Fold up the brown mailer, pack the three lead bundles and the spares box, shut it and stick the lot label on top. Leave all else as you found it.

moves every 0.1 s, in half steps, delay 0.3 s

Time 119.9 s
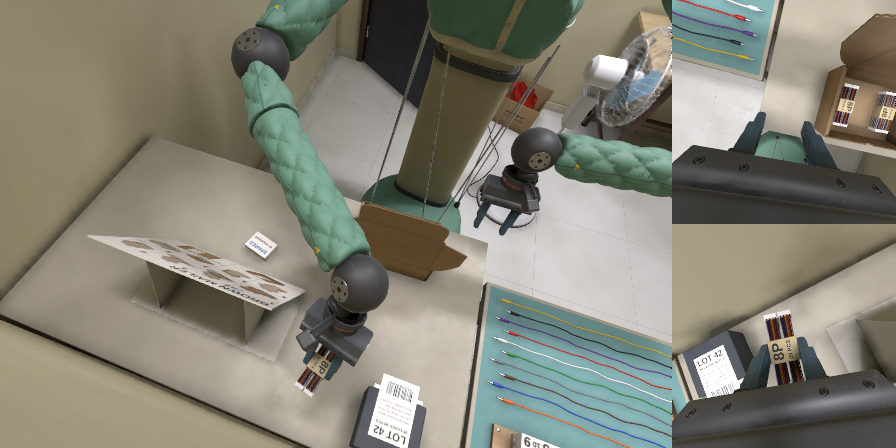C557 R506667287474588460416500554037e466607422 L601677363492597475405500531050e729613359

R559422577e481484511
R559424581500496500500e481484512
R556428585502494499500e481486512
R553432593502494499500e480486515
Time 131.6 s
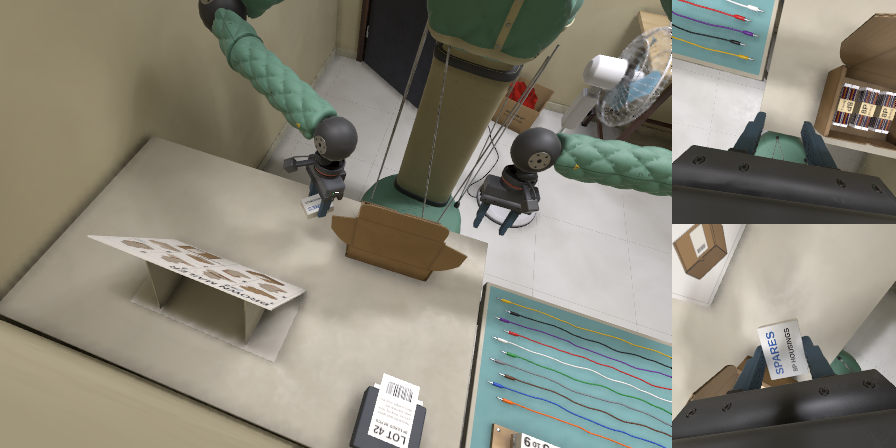C557 R507682379485598490444500583049e436622483 L601677363492597475405500531050e729613359

R618506471502446499500e547518412
R614508462502448499500e551516411
R600518459499454498500e551516421
R578536464499464498500e547518438
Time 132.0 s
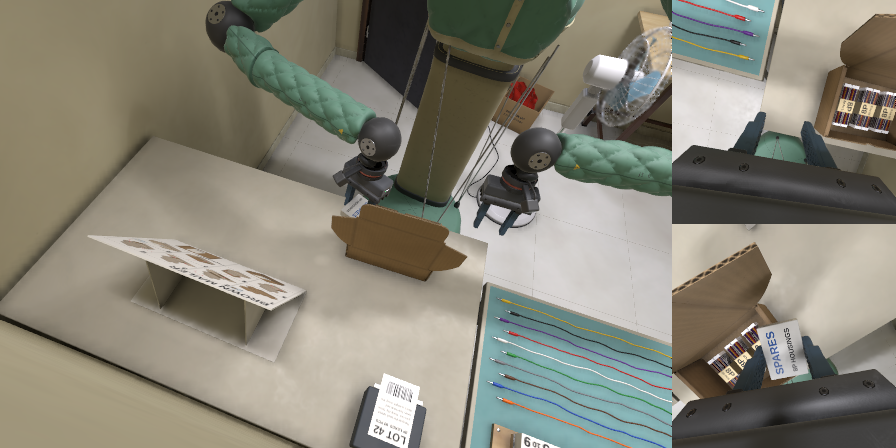C557 R528683376489598486419500559049e444626468 L601677363492597475405500531050e729614359

R545560478500478500500e536524467
R517576493e527530493
R502570504e516528506
R497548503497502499513
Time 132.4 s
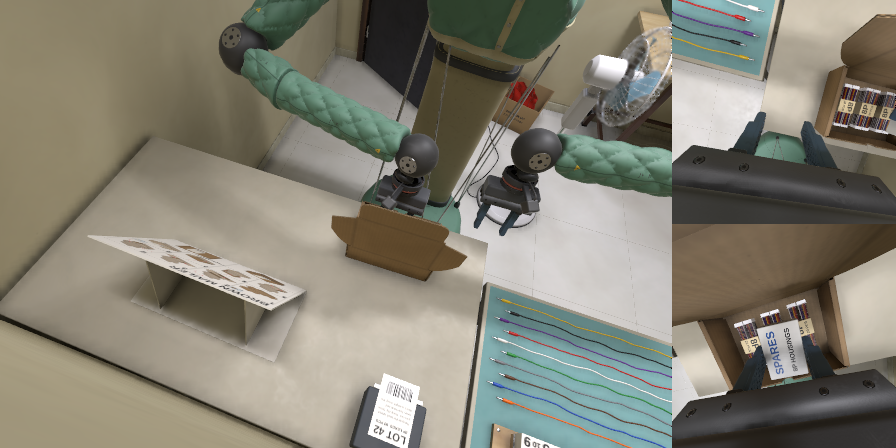C557 R547689367495599484405500532049e453629455 L601677363492597475405500531050e729613358

R499524503
R499506503500500500500
hold
hold
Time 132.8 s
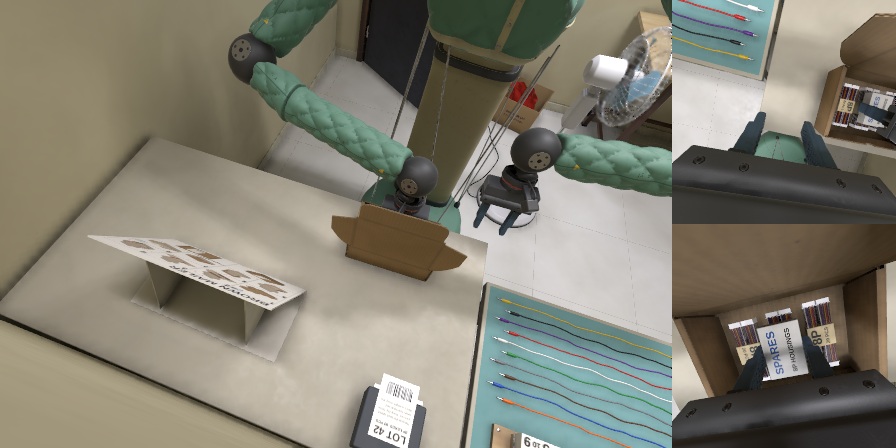C557 R548703367495598483405500531059e455634457 L601677363492597475405500531050e729614358

hold
R499492503
R499464503500500500497
R499430503 L498494501500504500500
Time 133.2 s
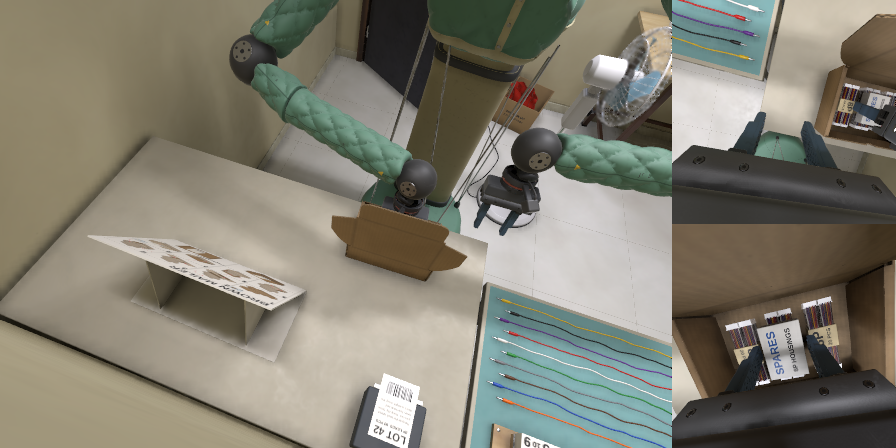C557 R548703367495599484405500530062e456634457 L601677363492597475405500531050e729614358

R499414503e487468484 L489484496498522505500
R497412503499496498500e482462484 L481472486496542511500
R480428509499478498500 L478466484495552513500
R458440514497458497500 L475464482495556513503
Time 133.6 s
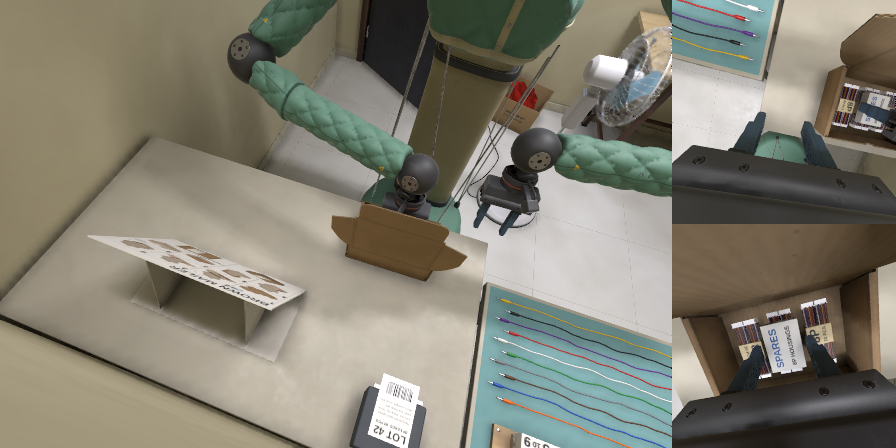C557 R548694367495598484405500530059e453630455 L600676363491597476406499533050e730612358

R447450519496446495500 L474464485495556513500
R448452520496444495497 L475464487495556513500e522456495
R448450520497442497500 L478464485496556515500
R448450520498444496500 L478464484496556515500
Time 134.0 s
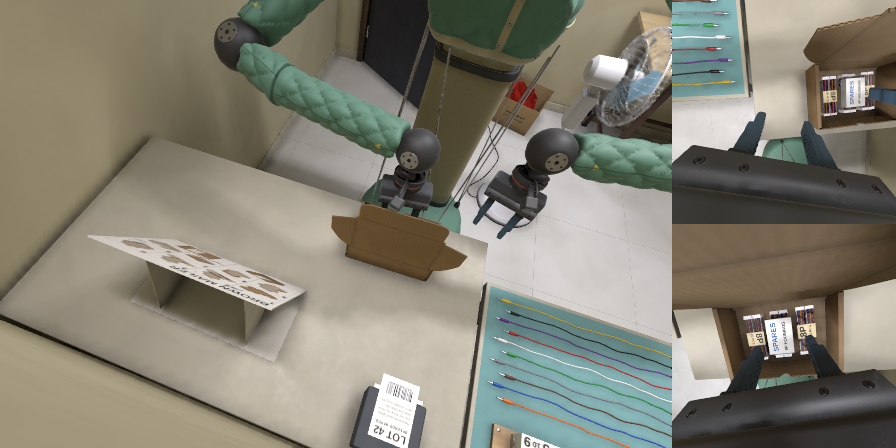C557 R542679369501598481400502506059e444619460 L595669358471594480428493569053e735604358

R448450520498444496500 L480466485496556515500
R448450520498442494500 L478466484495556513500
R448450520496442495500e462442543 L480480469497554512500
R448454516496444495500 L483498455497550512500
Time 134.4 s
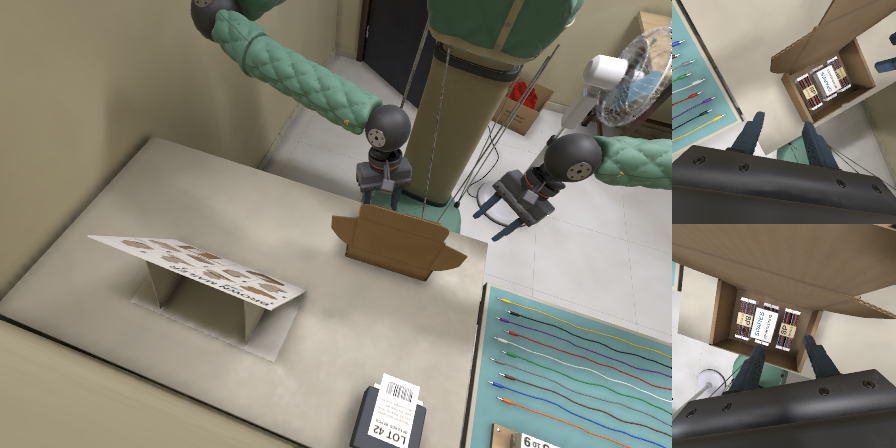C557 R531669373511598482406505466056e434607470 L591662355456590492462490592053e739596358

R447462494497446497497 L485508445497550512500
R449470468498448496500 L485508445495550513500
R452474453498450496497 L487506445495550513500
R453476451497450497500 L489506448496546511500
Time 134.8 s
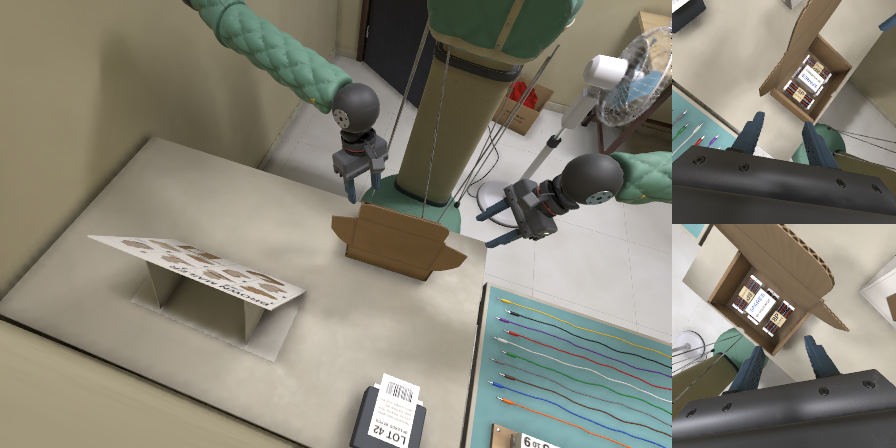C557 R522661375520597485424506435056e427596478 L587661348449586505494490599053e739592356

R452476453497450497500 L493504468497532508500
R457478460497454497500 Le482502488
R472484475497470497500
R488490492499486498500
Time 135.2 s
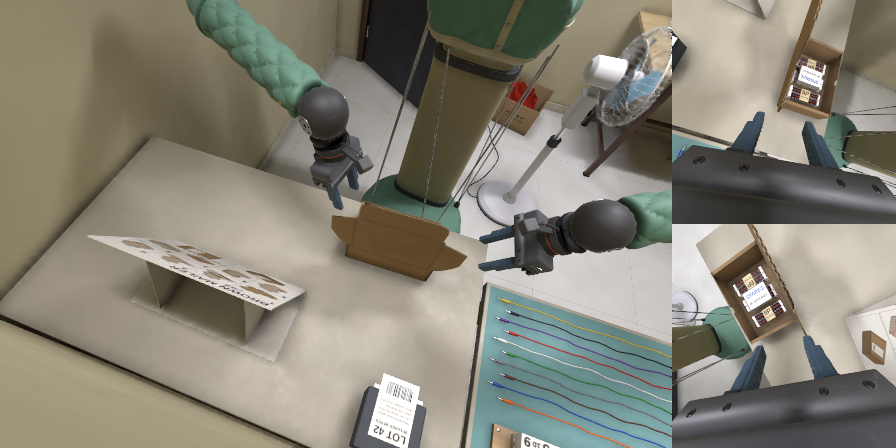C557 R510656364528596493457506410053e427592474 L584663336446581522530494595053e735593354

R496496502
hold
hold
hold
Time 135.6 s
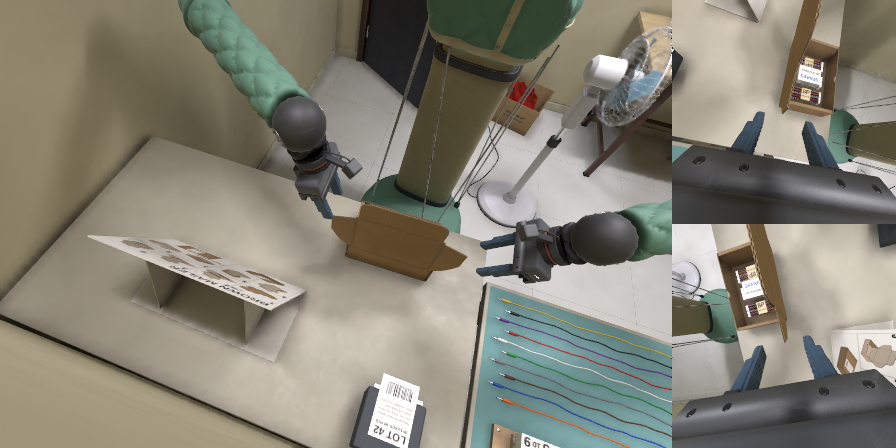C557 R506654361530595497470506405053e427591472 L585663336446581522531494595053e735592353

R508524503496502502492 L484520509497500499492
R517550504494502502483e510524489 L468542516496498500483
R521566504e513530486 L461554521496498500500
R519562503496502502500 L463552520496498502500
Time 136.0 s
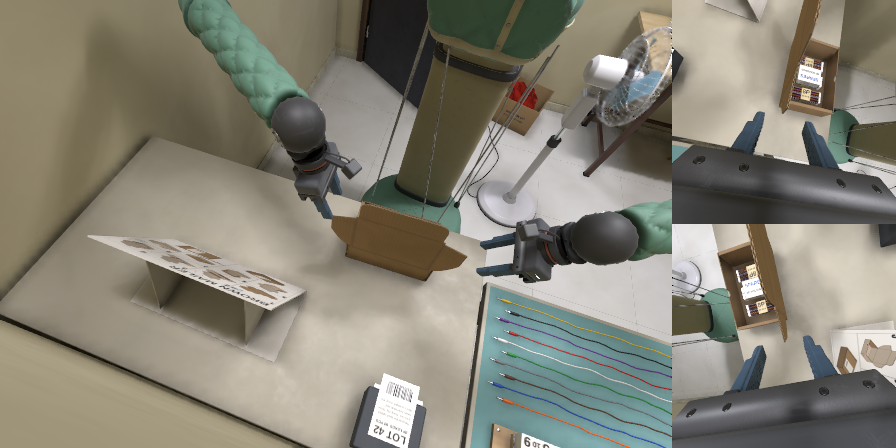C557 R507655360530595496469505405047e427592472 L584664336446582522531495595053e734593353

R512538503 L477532512496498502500
hold
hold
R502496504498500501464 L502496504500500500464
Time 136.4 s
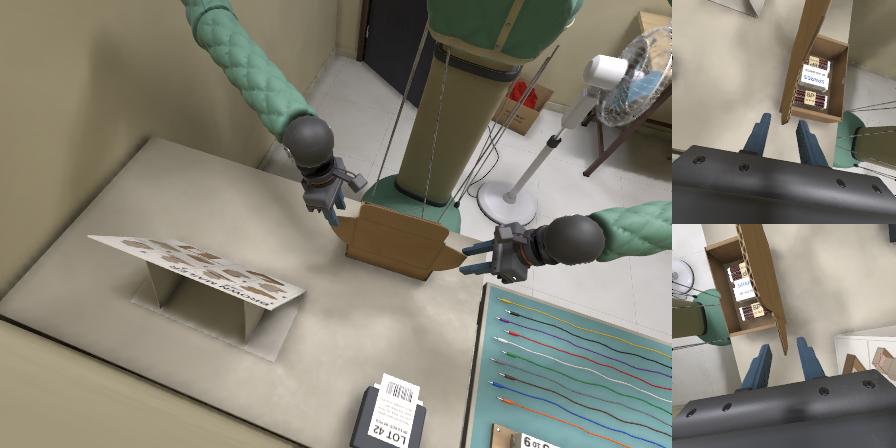C557 R510667360529596493468503405036e429597471 L577674339446582519530497595036e728600351

hold
L499498503
R498498501
hold
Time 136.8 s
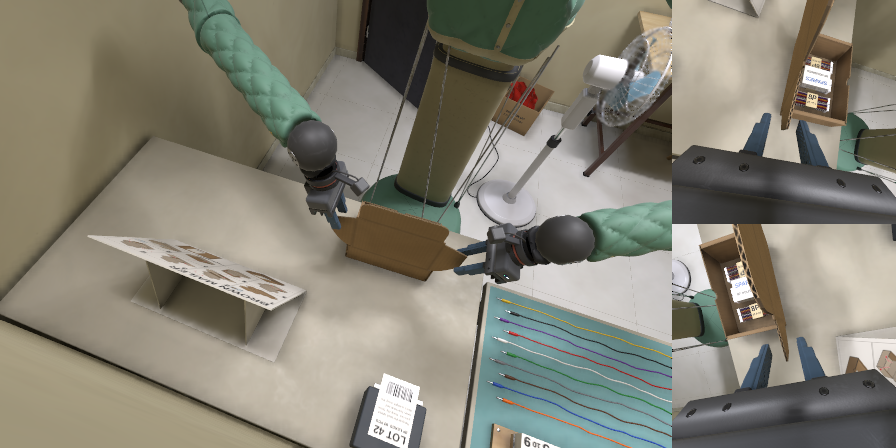C557 R511667361528596493468502405030e429597471 L577675339445582519529498596035e728600351

hold
hold
hold
hold
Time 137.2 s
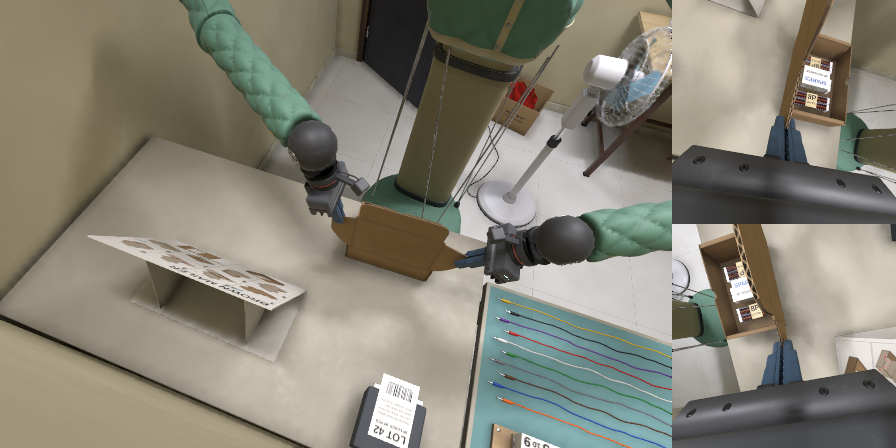C557 R511668360528596493468502405002e429597471 L577675339445582519529498596002e728600351

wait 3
R497498503
hold
hold
R500498511497520499500 L503498512497478499500
R503498518496542502500 L505498522496458500500
R508498523496552500500 L505498531494450501500
R508498523496552500500 L502498530496448500500
R511498519496554500500 L499500529496446502500
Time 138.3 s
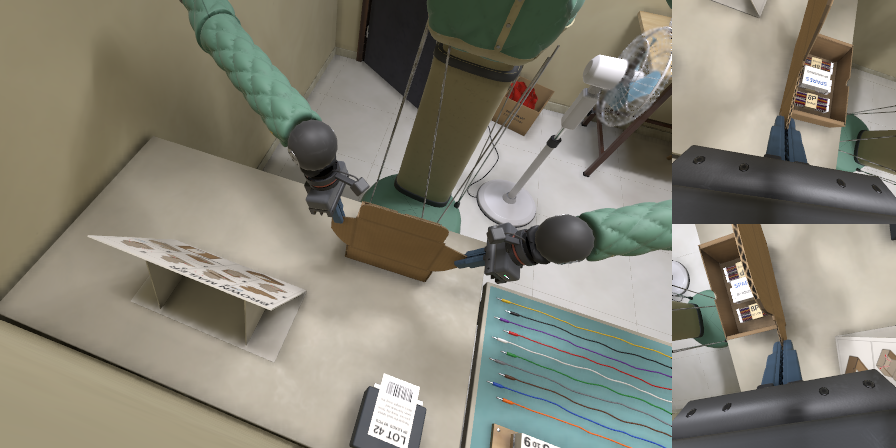C557 R511668362526596488456501410002e428598474 L577675341443582510515499599002e730600353

R512498517496552500500e502514510 L498502525496448502500
R513500516496552500500e503516507 L495500524496448502500
R514500518496552500500e507522506 L493500525496448502500
R516500517493552499500e509530507 L492502527494448502500
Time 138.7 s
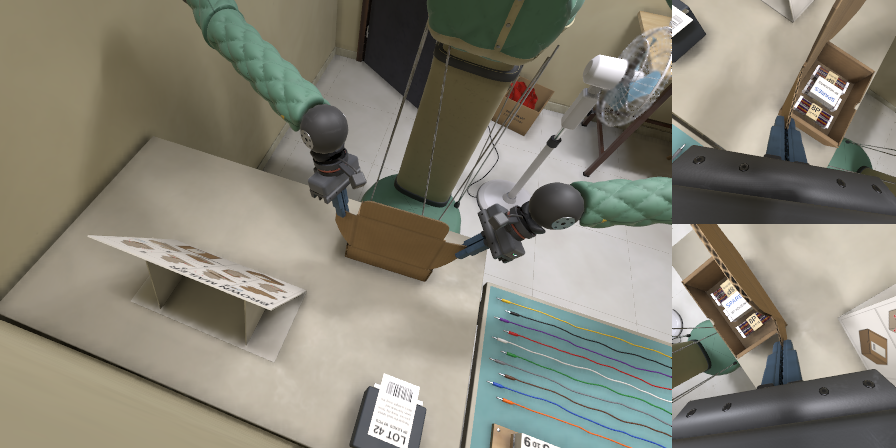C557 R514668366519595476426498433002e428600479 L577675346443581486478502598002e733607358

R519502518490552498500e511534506 L490504528493448505500
R519502518488550498500 L490504526490450507500
R521504517486550497500 L490504526489450509500
R520504515486548497500 L487506525489452509500
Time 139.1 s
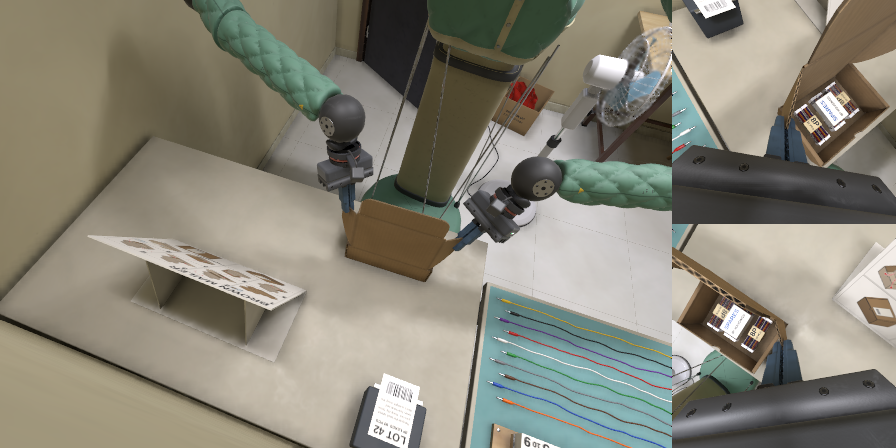C557 R516668368510594468408496460002e429605481 L576675350449579465448504585002e728621363

R522506515483550496500 L486508523490452511500e438582529
R523506512482550495500 L484506522490450513500e432582529
R522506510482548495500 L485506520490452513500e430578535
R522506510483546492500 L484506518490452513500e427576538
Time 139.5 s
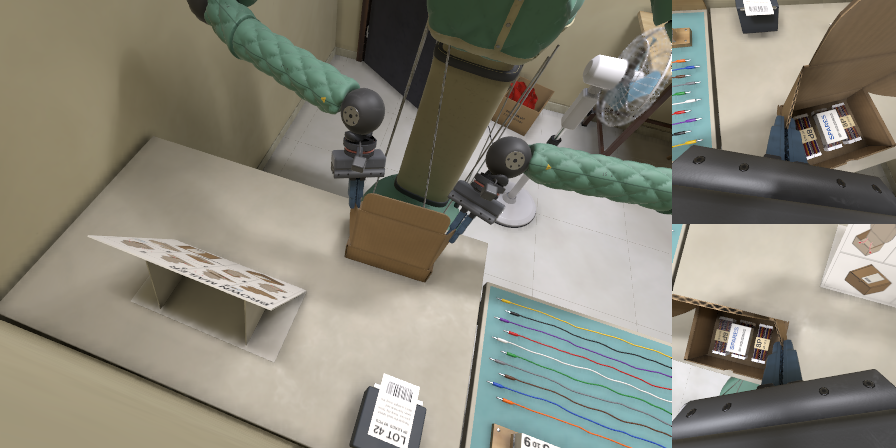C557 R520669371497591458400494495002e433615483 L574676355461573443421505561002e718638369

R522508510482544493500 L484508518489456516500e432570540
R519518520470530500500 L492518521477470517500e459552537
R515526529458512509500 L501526523461490517500e492528532
R511534536454496515500 L510530524453504512500e517512523
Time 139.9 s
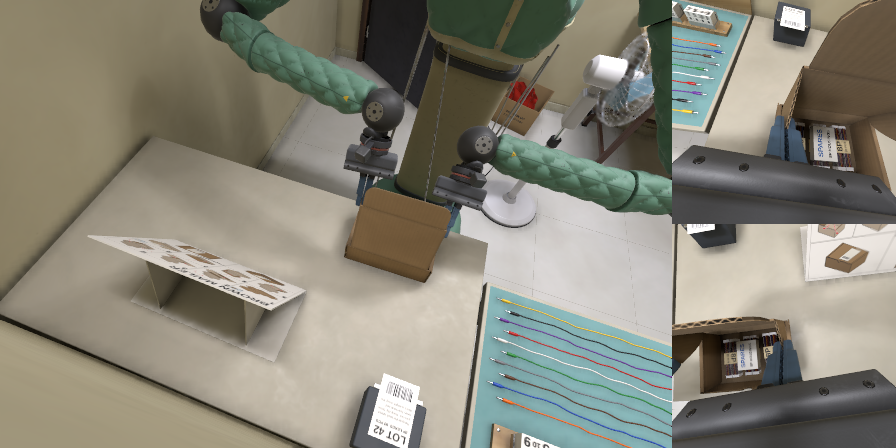C557 R525671374482584449406501534002e439626483 L570678359479563426403498526002e705654377

R509532535459488520500 L513530520455512506500e522502515
R506522524474490516500 L509520511470510502500
hold
R502502499500498500500
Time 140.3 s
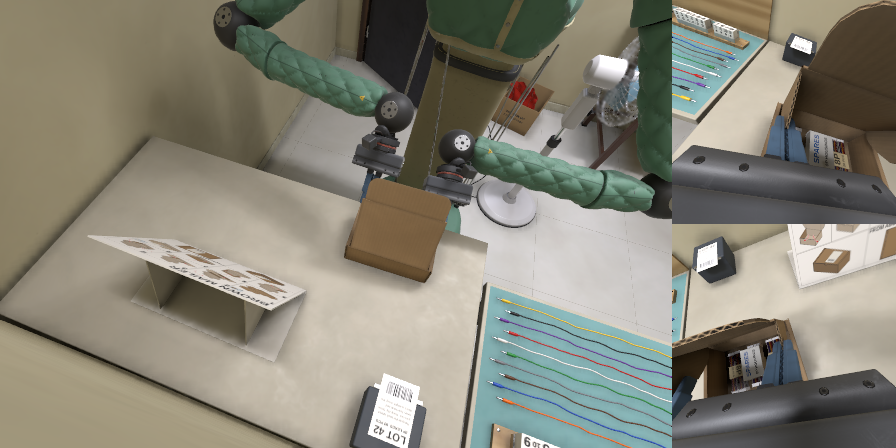C557 R527677380475564427406503535002e441634495 L571684363474537411404497526002e707658383

hold
hold
L501498502500500500500
R502500504500500500515
